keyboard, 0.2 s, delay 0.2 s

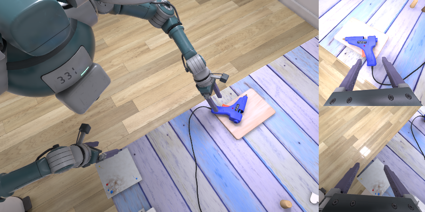R -222 733 193, 22 90 37, 93 -8 -36, 75. L 224 772 396, 49 84 -24, -35 -6 -94, 62. Camera 865, -3 90 44, 100 3 0

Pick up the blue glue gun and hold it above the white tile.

L> f7
